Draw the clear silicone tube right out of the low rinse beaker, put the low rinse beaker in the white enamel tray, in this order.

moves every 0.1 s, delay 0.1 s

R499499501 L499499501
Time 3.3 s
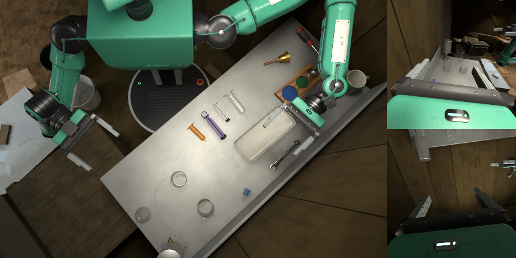C579 R437683267580513441559501581110e357761302 L565695280430518431430504571110e610674410

R501503499499498503500
R503510497497495508500
R505516495496493512500
R507519494495492514500
R508520493495491515500
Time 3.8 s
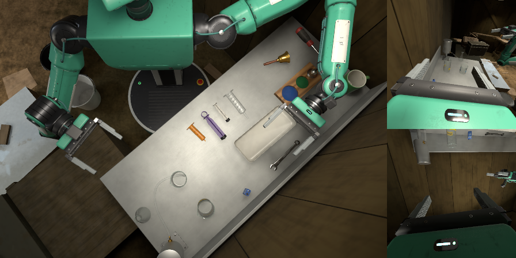C579 R439688265582522447552512585110e355760302 L565695280430518431430503571110e610674410

R508521493495491515500
R507522494495491515500
R507523494495491515460
R508524493495491515460
R509524493494492515460
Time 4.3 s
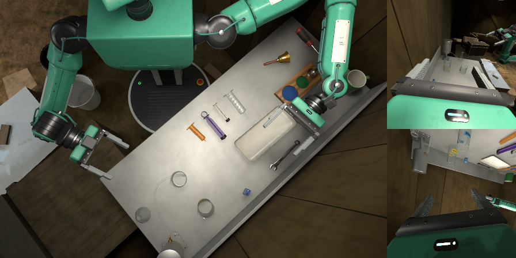C579 R444701261581540458530532590086e351756301 L565695280430518431430503571110e610674410

R509525493494492515469e502495494
R508526493495492515500e504495494
R509527493495491515500
R509528493494491515500
R510529493494492515500
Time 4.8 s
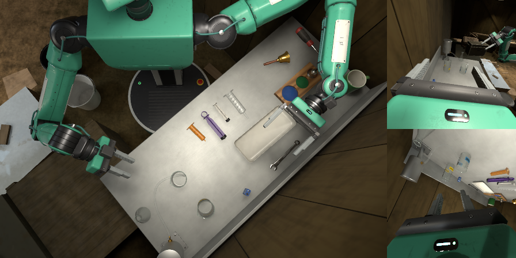C579 R450716257573559466504546588045e351752298 L565695280430518431430503571110e610674410

R511530493494492515500
R511533493494492515500
R512535494494492515500
R512536494494493515500
R513536494494494515500e513502494
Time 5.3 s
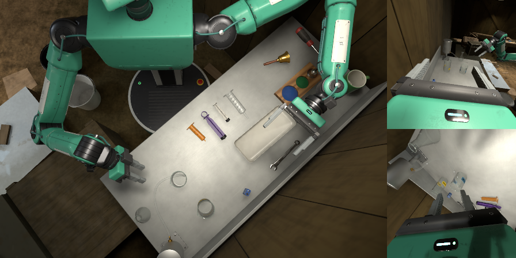C579 R457734253560574468477553581045e354750295 L565695280430518431430503571110e610674410

R512531496495495512500
R509523498497497508500
R504513499498498504500
R500505500
hold
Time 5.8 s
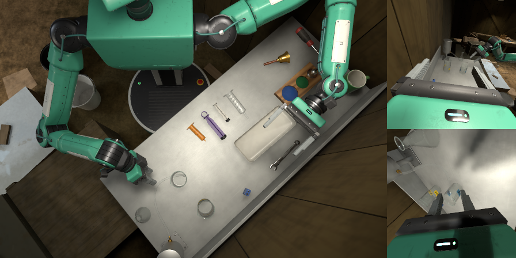C579 R462747250549581467462554575045e359751293 L565695280430518431430503571110e610674410

R499499501
hold
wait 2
R498498502
hold
hold
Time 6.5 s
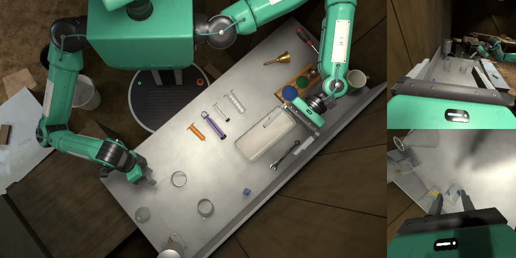C579 R461747251549581467463554576045e359751293 L565695280430518431430503571110e610674410

hold
R501503498
R504508495
R507515492500500501500
R510519490499501501500
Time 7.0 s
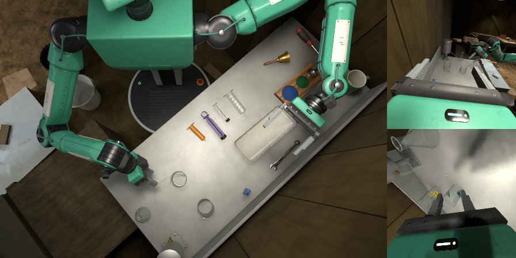C579 R463750249549581467462554576045e359751293 L565695280430518431430503571110e610674410

R511520490
R510518492
R507514495
R505510497
R503504498
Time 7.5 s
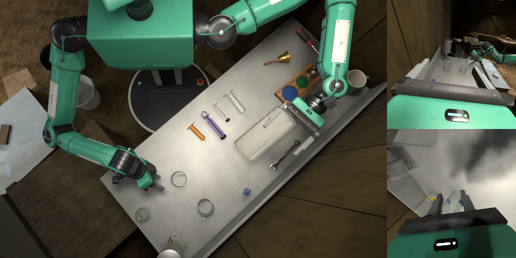C579 R468759244548581466463554576045e363755293 L565695280430518431430503571110e610674410

R500501500
hold
R499499501500500500462
hold
hold
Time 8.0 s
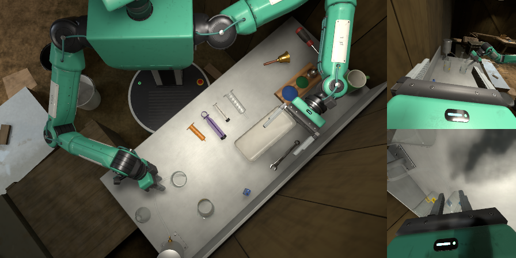C579 R469760244548581466463554576026e364755294 L565695280430518431430503571110e610674410

hold
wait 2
R499499501500500500497
R499499501500500500505
hold
hold
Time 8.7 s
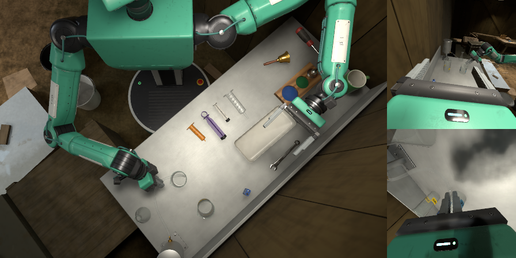C579 R469760244548581466463554576007e364755293 L565695280430518431430503571110e610674410

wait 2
R499492501500500499506
R499484501
R499475501e505492492
R499469501e507489490
R499465502e506485488
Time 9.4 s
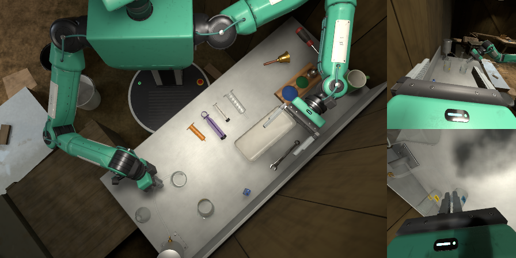C579 R469754244549581466463554576007e365753292 L565695280430518431430503571110e610674410

R498463501e505481486
R497464501500499500500e505482487
R496466500
R496473500
R496481501
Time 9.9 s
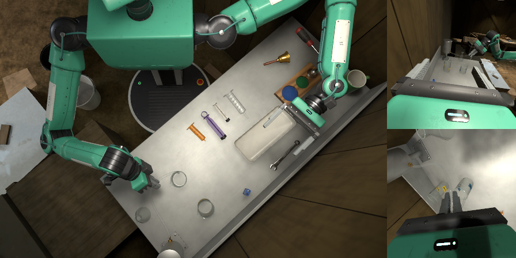C579 R468736244549581467462554575007e368744285 L565695280430518431430503571110e610674410

R497489501
hold
hold
hold
hold
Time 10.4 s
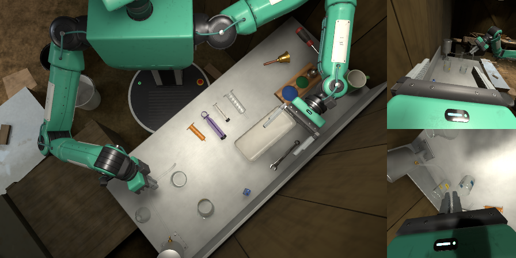C579 R467731244549581467462554575007e368741283 L565695280430518431430503571110e610674410

hold
hold
R492503500499497500500
R485509498497493501500
R479518496496489501500
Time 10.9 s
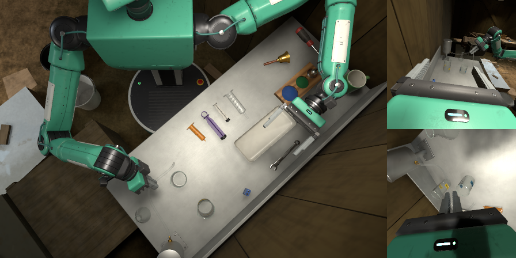C579 R466731243549581467461554575007e367741284 L565695280430518431430503571110e610673410

R476526496496485502500
R479532497496483502500
R485536499496483502500e482516518
R491540501496483502500e489517517
R496541501496485502500
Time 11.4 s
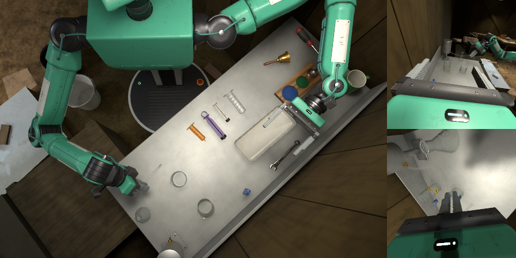C579 R456746242555580475441558557007e354747293 L565695280430518431430503571110e610674410

R498536501497490502500
R499530501
R499523501
R499518501
R499509501
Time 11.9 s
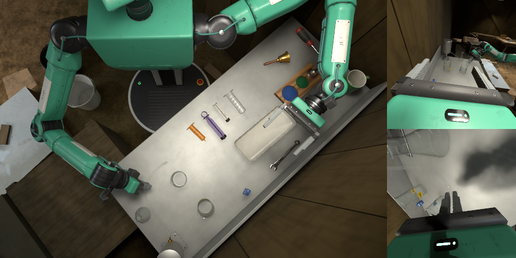C579 R455765242556581481432558545007e352754299 L565695280430518431430503571110e610673410

R499503501
hold
hold
R499499501500500500525 L491494499499503503500
L483488496498507507500
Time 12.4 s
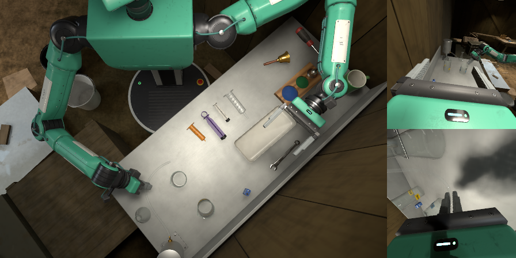C579 R455767242556581481432558545009e351755300 L565695280430518431430503572110e610673410

R499499500 L475483492497511510500
R498497500 L468480490497513511500
R494492502 L462477488496514512500
R489485505 L458476486496514512500
R481475507 L454477485497514511500
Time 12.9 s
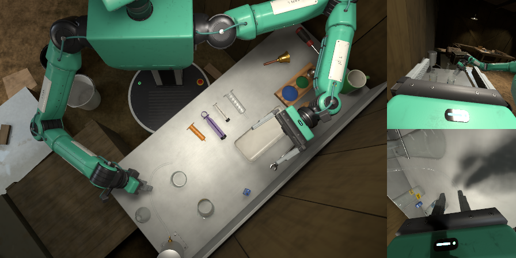C579 R454765242556581481432558545032e351754300 L549685274415499448448496585110e617684395

R474466507 L451479484498513509500
R466461505e479484503 L449483483499511506500
R462461503 L449487482500509503500
R461465500 L448494482500507501500
R464469497 L448501483501505499500
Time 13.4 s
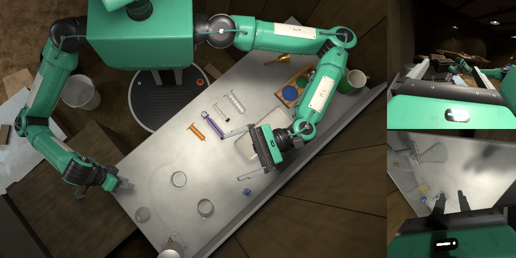C579 R438747244556581480432558545032e340746301 L523677264406488467468492594110e620702363

R472478497 L449512484503502495500
R480485498 L452522485504500492500
R489492500 L457532488506497490500
L463541491507495488500
L471545494507494486500
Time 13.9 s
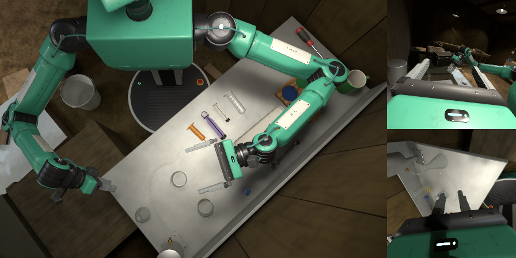C579 R427738242556581481432558545032e333740304 L497688255405502468468489594110e614708338

L478547496508493484500
L484545498509491484500e494461488
L488541500509491484500e492455487
L492538501509491485500e491454488
L495537501509491485500e487458486
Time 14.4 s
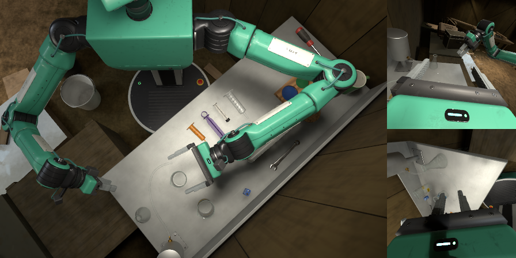C579 R427739243556581481432558545032e333739304 L488712253415532458452486586110e610692329

L497534502509491485500e486469484
L498533502509490485500e485482481
L499531502508489485500e485491479
L499529502508489486500e485494478
L499527503509490486500e482494476
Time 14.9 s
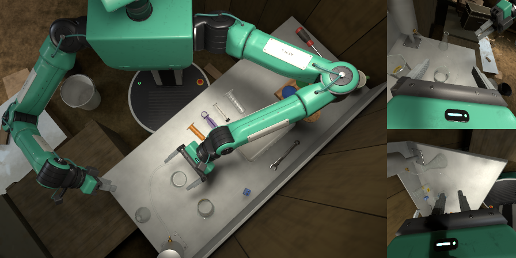C579 R427739242556581481432558545032e333740304 L487730253436560452433489574110e603678321

L500526503509490486500e479492475
L501526504508489486500e478491475
L502525504508489487500e477490476
L502522504508490488500
L502518504507492489500
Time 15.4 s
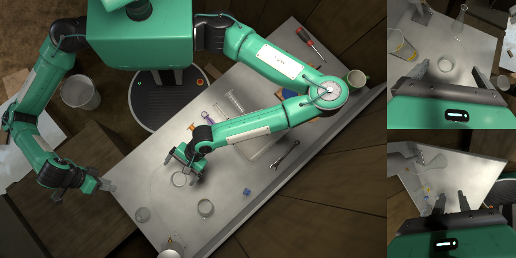C579 R427738242556581481432558545032e333740304 L488744255463580453418496558110e593674309

L501511503504495493500
hold
hold
hold
hold
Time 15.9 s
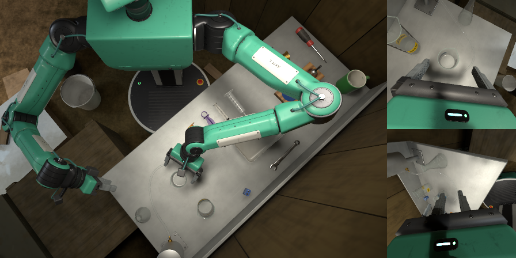C579 R427738243556581481432558545032e333740304 L488748255473585455415501553110e587672303

hold
L500499502
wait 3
L502505499501500500500
L504512496501499500500
L501521491
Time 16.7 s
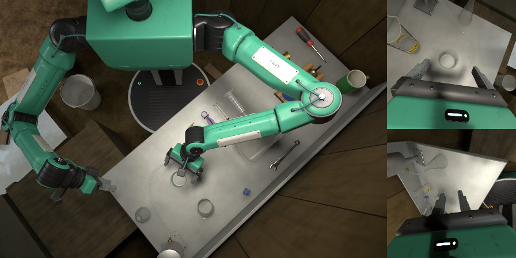C579 R426738243556581481432558545032e333740304 L488749255473585455415500553110e587672303

L496528487500499500500e488515485
L493529486500498500500e486516483
L492525488e487514485
R500499501 L494519491
L496513494
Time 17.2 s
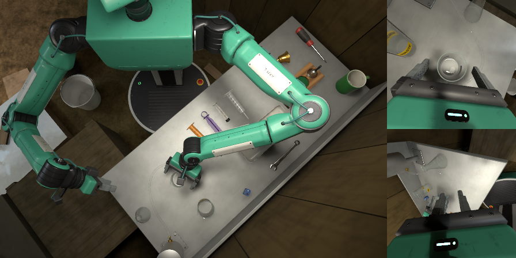C579 R426739242556581481432558545032e333740304 L486762248474586455414500550110e582680297

L498507497
hold
hold
L500499502500500500460
L500499501500500500460
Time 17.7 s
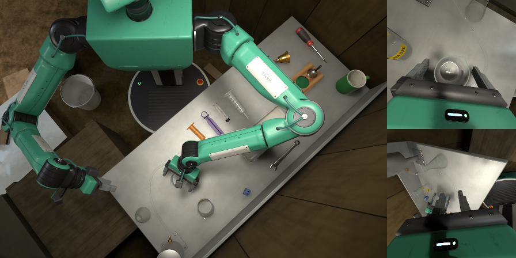C579 R427739242556581481432558545032e333740304 L485766246474586455414500550110e581682295

L500499501500500500460
L500499501500500500479
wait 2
L501499501500500500493
L501499501500500500504
L500499501
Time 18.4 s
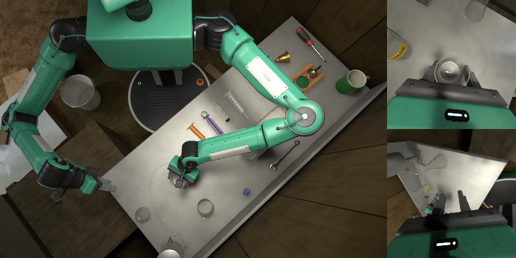C579 R426739242556581481432558545032e333740304 L485766246474586455414500550063e581682295

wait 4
L501491501500499500500
L502481502500497500500
L508470503500495500500e507483509
L515464505500493500500e510479514
L529467510500491500500e522483524
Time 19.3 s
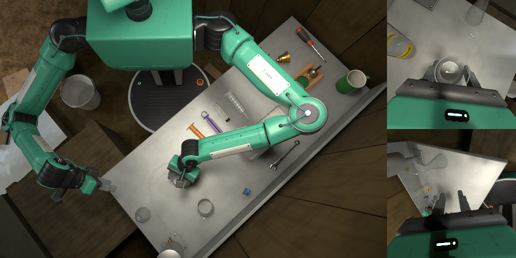C579 R426739242556581481432558545032e333740304 L487759247476586454412500547063e582678297

L541475514500491500500e530491532
L549486516500491500500e536499538
L553494517500490500500e536506541
L553498517500490500500e536510544
L553499517500490499500e533513545
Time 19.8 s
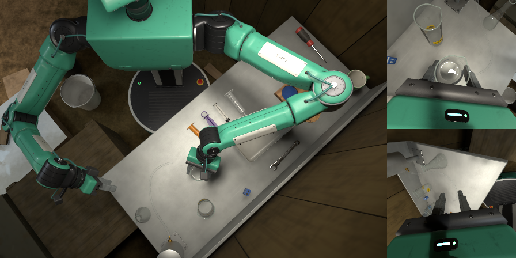C579 R427739242556581481432558545032e333740304 L508748254483585451405499531063e599675315

L553499517500490499500e531516548
L553499518500490499500e528518551
L553499518500491499500e524520553
L552499518500491500500e521524555
L552498517500490500500
